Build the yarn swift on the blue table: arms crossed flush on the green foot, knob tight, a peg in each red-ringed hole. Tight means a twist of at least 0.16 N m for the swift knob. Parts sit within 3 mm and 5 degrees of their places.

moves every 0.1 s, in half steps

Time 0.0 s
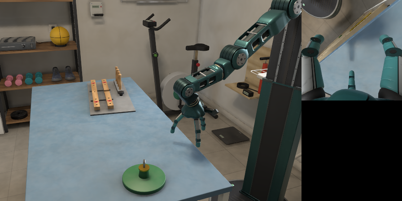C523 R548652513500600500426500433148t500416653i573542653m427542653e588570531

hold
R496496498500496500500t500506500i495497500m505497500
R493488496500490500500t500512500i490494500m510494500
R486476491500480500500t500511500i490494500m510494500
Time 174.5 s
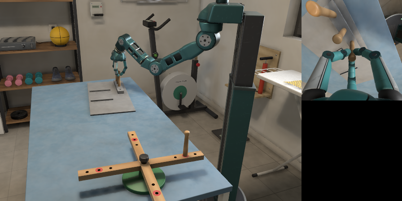C523 R449638679500600500568500427008t500488651i511507651m490506651e512614640

R499470499
R499444496
R496426484500498500500
R484442451500492500500
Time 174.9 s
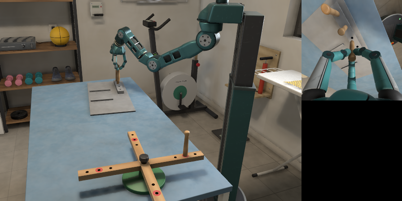C523 R448626677499600500569501427008t500488651i511507651m490506651e509609641

R473472416499484499500
R468488396500482497500
R465490393501482499500
R466492394500480500500
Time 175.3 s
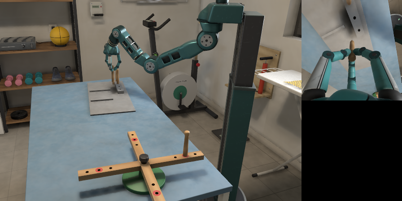C523 R441623655500600501578500437008t500488651i511507651m490506651e504608631

R468492396499480501500
R470492396499482501500
R475494395499482499500
R480494392499480499500
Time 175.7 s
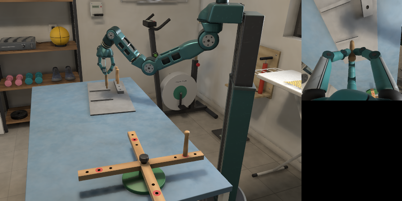C523 R435622632500600500586500449008t500488651i511507651m490506651e501607619

R489496392500480500500
R500496392499482501500
R509498393499482501500
R516498392500482500500
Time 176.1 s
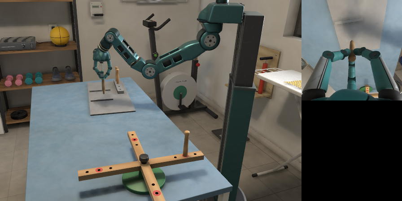C523 R435621609499600500592501462008t500488651i511507651m490506651e500608606

R520500393500482500500
R522500392499482499500i472483478m527483478
R523500393499480499500
R521500395500480500500i472483478m527483478
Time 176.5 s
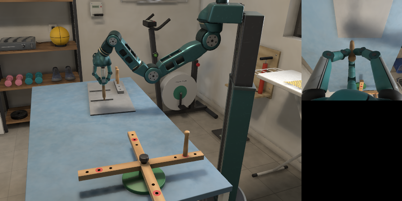C523 R440621586500600500597500475008t500488651i511507651m490506651e503610594

R521500395500480500500i472483478m527483478
R523500393499482499500i473483478m527483478
R523500393499482499500i473483478m527483478
R523500393500480500500i473482478m527483478
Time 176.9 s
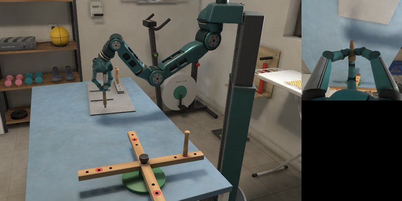C523 R445621563500600500599500489008t500488651i511507651m490506651e506609581

R521500395499480501500i473482478m527483478
R524498395499482501500t500523485i473482478m527483478
R528498396500482500500i473482478m527483478
R537498396500482500500i473482478m527483478
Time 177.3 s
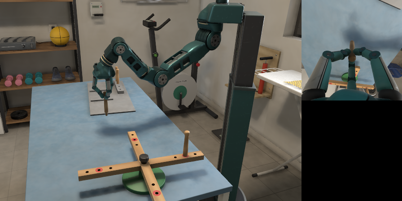C523 R451621540500600501600500503008t500489651i511507651m490506651e510606569

R543496399497482500500i473482478m527483478
R552494404497482500500i473482478m527483478
R559494408500482500500i473482478m527483478
R565494414500482500500i473482478m527483478
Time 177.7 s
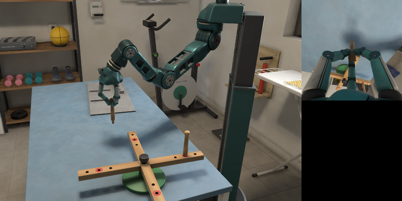C523 R462620520500600500599500517008t500489651i511507651m490506651e517604558

R567492417500482500500i473482478m527483478
R572492419500482500500i473482478m527483478
R573492420499482499500i473482478m527483478
R572492421499482499500i473482478m527483478
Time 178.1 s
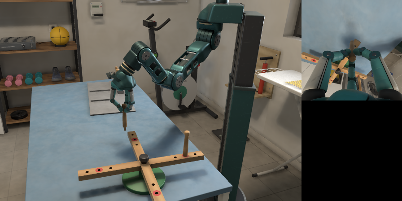C523 R477619502500600500595500530008t500489651i511507651m490506651e525602549

R566492424500482500500i473482478m527483478
R553498439500486500500i473482478m527483478
R538504459497490500500i473482478m527483478
R519510479i473482478m527483478
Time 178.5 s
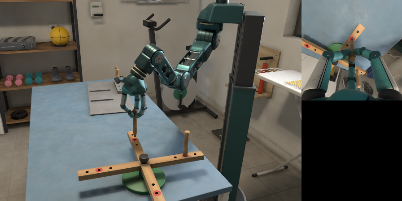C523 R488619490500600500592500539008t500489651i511507651m490506651e532600542

R507512493i473482478m527483478
R500508500500500500500i473482478m527483478
R500504500i473482478m527483478
R500502500i473482478m527483478
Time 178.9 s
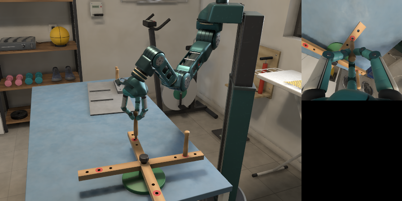C523 R488620490500600500592500539008t500489651i511507651m490506651e533601542

Ri473482478m527483478
Ri473482478m527483478
Ri473482478m527483478
Ri473481478m527483479
Ri473481478m527483479
Ri473481478m527483479
R497500503i473481478m527483478
R493502507i473481478m527483478
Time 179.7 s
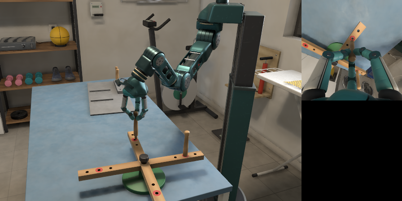C523 R488620490500600500592500539008t500489651i511507651m490506651e533601542

R493504510i473481478m527483478
R494504508i473481478m527483478
R496504504503500500500i473481478m527483478
R499504501i473481478m527483478
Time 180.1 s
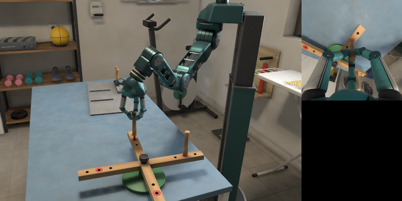C523 R486621492500600500592500539008t500489651i511507651m490506651e532602543

R500508500500500500500i473481478m527483478
R500510500i473481478m527483479
R500512500i473481478m527483479
R501512501i473481478m527483479
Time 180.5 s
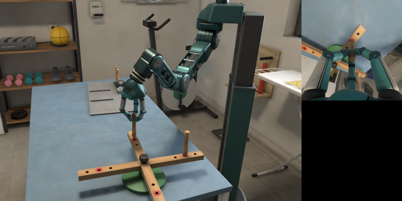C523 R486623491500600500592500539008t500489651i511507651m490506651e533603544

R501512501i473481478m527483478
R500510500i473481478m527483478
R500510500i473481478m526483479
R500512500i473481478m526483479
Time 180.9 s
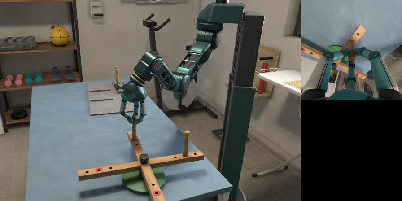C523 R486626492500600500592500539008t500489651i511507651m490506651e533604544

Ri473481478m526483479
Ri473481478m526483479
Ri473481478m526483479
Ri473481478m526483479
Ri473481478m526483479
R503500503i473481478m526483479
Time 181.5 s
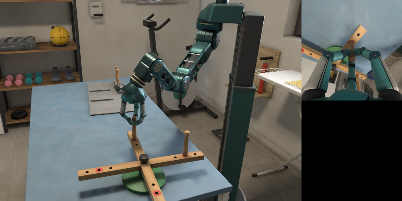C523 R486627492500600500592500539008t500489651i511507651m490506651e533605545

R508500503i473481478m526483479
R518500505i473481478m526483479
R527500505i473481478m526483479
R538500505i474480478m526483479
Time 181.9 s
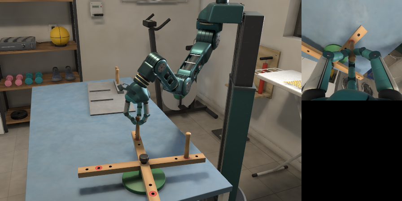C523 R491627492500600500592500539008t500489651i511507651m490506651e535607545

R547500506i474480478m526483479
R557500502i474480478m526483479
R564500498501498499500i474480478m526483479
R570500492501496499500i474480478m526483479
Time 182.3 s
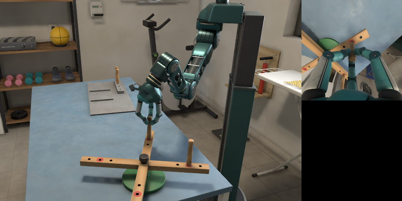C523 R503627492500600500592500540008t500489651i511507651m490506651e541611544

R573500484500496500500i474480478m526483479
R574500474500494500500i474480478m526483479
R575500465501494499500i474480478m526483479
R572500457501494499500i474480478m526483479
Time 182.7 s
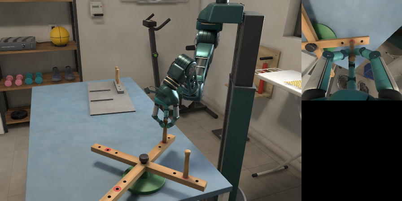C523 R519627486500600501590500543008t500489651i511507651m490506651e550613541

R567500448500496500500i474480478m526483479
R558500442500496500500i474480478m526483479
R551500441i474480478m526483479
R541498439i474480478m526483479
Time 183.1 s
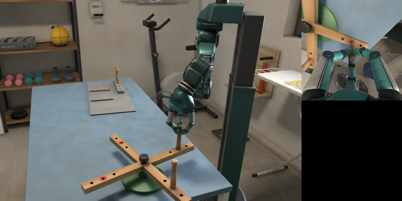C523 R531627474500600501589500545008t500489651i511507651m490506651e558607535

R531500440i474480478m526483479
R524500444i474480478m526483479
R518500450i474480478m526483479
R511498456497502500500i474480478m526483479
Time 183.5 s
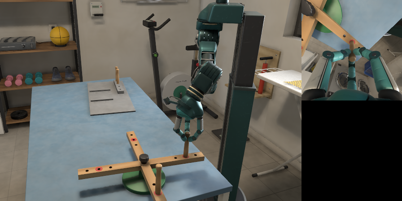C523 R536627462500600501589500545008t500489651i511507651m490506651e562597530

R508498465i474480478m526483479
R504498475499502501500i474480478m526483479
R502500484i474480478m526483479
Ri474480478m526483479
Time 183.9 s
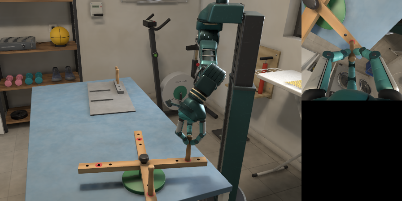C523 R537627457499600501590500544008t500489651i511507651m490506651e563589527

R500500497i474480478m526483479
Ri474480478m526483479
Ri474480478m526483479
Rt500520488i477483482m523485483
Rt500509496i490492494m510493494
